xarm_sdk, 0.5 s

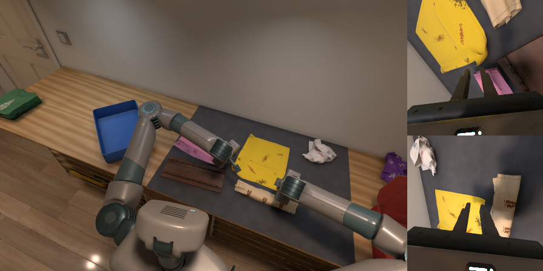R 571 -214 960, 55 6 -83, -83 3 -55, 26. L 597 44 957, 56 -2 -83, -78 32 -54, 28. Base. Camera -41 -122 1820, 60 30 -74, 49 -87 3
right.set_servo_cartesian([570.6, -214.0, 959.8, -146.3, 4.0, -89.4])
right.set_gripper_position(175)
left.set_servo_cartesian([596.9, 44.4, 957.3, -147.1, 9.4, -106.4])
left.set_gripper_position(184)
base.move(0.0, 0.0, 0.0)

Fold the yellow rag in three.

right.set_servo_cartesian([583.0, -211.8, 991.5, -160.0, 0.2, -92.3])
right.set_gripper_position(201)
left.set_servo_cartesian([604.3, 52.7, 992.1, -157.9, 3.7, -101.6])
base.move(0.0, 0.1, 0.0)
